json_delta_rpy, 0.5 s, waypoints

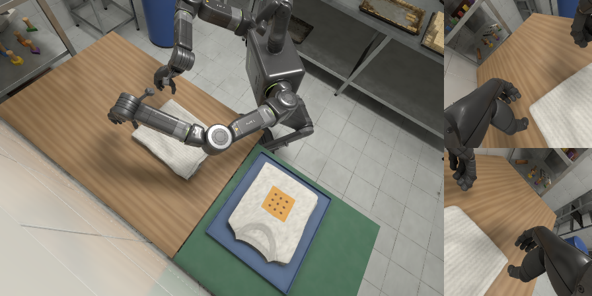R 505 7 128, -10 7 -99, 80 -58 -12, 45, tips 15 17 124, 21 77 125, 4 77 125, -12 77 122, -27 79 109. L 668 154 128, -7 9 -99, -61 78 11, 46, tips 15 -16 124, 21 -77 126, 4 -78 125, -12 -78 121, -28 -80 109. Base. Camera 489 670 945, -19 -38 -91, -97 21 11

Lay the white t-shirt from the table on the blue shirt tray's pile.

{"right": {"position": {"x": 8.3, "y": -5.6, "z": -100.8}, "thumb": {"thumb_x": 0.2, "thumb_y": 0.2, "thumb_z": 0.0}, "index": {"index_x": -0.2, "index_y": -0.5, "index_z": 0.3}, "ring": {"ring_x": -0.1, "ring_y": -0.6, "ring_z": 0.2}, "little": {"little_x": 0.1, "little_y": 0.1, "little_z": 0.0}}, "left": {"position": {"x": 2.9, "y": -10.6, "z": -102.2}, "rotation": {"roll": 0.4, "pitch": 0.0, "yaw": 0.0}, "grip": 0.49, "thumb": {"thumb_x": 0.1, "thumb_y": 0.3, "thumb_z": 0.0}, "index": {"index_x": 0.0, "index_y": -0.2, "index_z": 0.0}, "middle": {"middle_x": 0.0, "middle_y": 0.9, "middle_z": -0.5}, "ring": {"ring_x": 0.0, "ring_y": -0.2, "ring_z": 0.0}, "little": {"little_x": 0.0, "little_y": -0.1, "little_z": 0.0}}}
